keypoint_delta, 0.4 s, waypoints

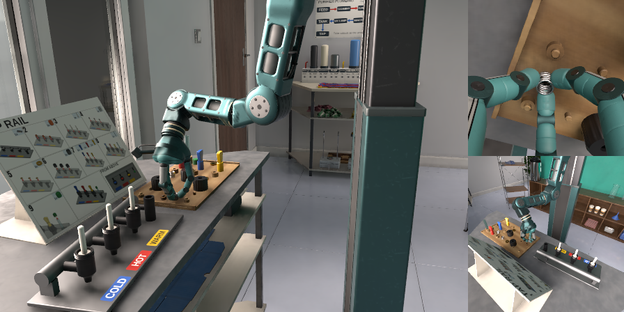R -174 410 1031, 0 100 0, 40 0 92, 13, tips 0 -16 152, 12 7 152, -13 8 153. Base. Camera 439, -1 29 96, 100 3 0

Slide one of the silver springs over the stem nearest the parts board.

R496463484505500512494500488t500507496i489493494m512493493
